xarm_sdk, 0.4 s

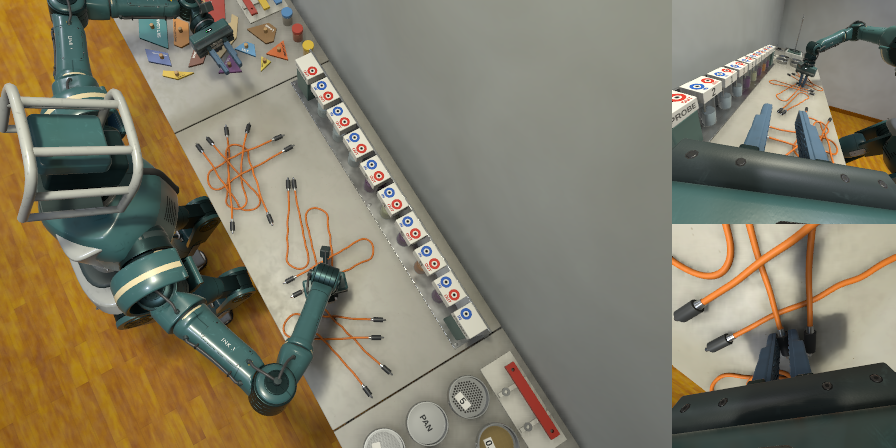R 378 -352 12, 0 -1 -100, 97 -26 0, 12. L 432 283 210, 13 -98 -13, -99 -13 0, 30. Base. Camera 249 -540 1429, 17 23 -96, 88 -48 4
right.set_servo_cartesian([377.9, -352.0, 12.1, -180.0, 0.5, 74.9])
right.set_gripper_position(96)
left.set_servo_cartesian([431.6, 282.9, 209.6, -179.7, -82.5, -82.8])
left.set_gripper_position(235)
base.move(0.0, 0.0, 0.0)

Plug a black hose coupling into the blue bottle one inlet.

right.set_servo_cartesian([382.4, -350.6, 39.5, -179.6, -0.3, 75.2])
right.set_gripper_position(0)
left.set_servo_cartesian([431.9, 282.8, 209.7, -179.8, -82.5, -82.6])
base.move(-0.1, 0.0, 0.0)
